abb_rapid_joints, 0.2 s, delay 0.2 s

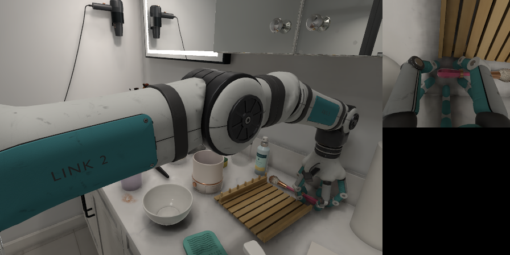R joints 12 76 30 1 71 -41, 811 -154 17, 5 1 -100, 87 48 5, 52, tips 0 -34 146, 33 -11 146, 20 27 147, -20 27 147, -32 -10 146. Torso joints 700. Base. Camera 185 -232 415, 69 64 -34, 68 -73 2
MoveAbsJ [12.0,76.2,29.7,1.2,71.1,-41.2], vmax, fine, tool0;
g_MoveTo 52.1;
Set_thumb [0.0,-34.2,146.4];
Set_index [32.9,-10.9,146.3];
Set_middle [20.1,27.4,146.9];
Set_ring [-20.1,27.4,146.5];
Set_little [-32.4,-10.3,146.3];
Set_torso [700.1];
Set_base [0.0,0.0,0.0];

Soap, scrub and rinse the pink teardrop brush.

MoveAbsJ [12.0,76.7,28.8,1.1,71.5,-40.6], vmax, fine, tool0;
g_MoveTo 47.9;
Set_thumb [0.0,-31.2,146.4];
Set_index [29.9,-9.9,146.3];
Set_middle [17.1,24.4,146.9];
Set_ring [-18.1,24.5,146.5];
Set_little [-29.4,-9.3,146.3];
Set_base [0.0,0.1,0.0];
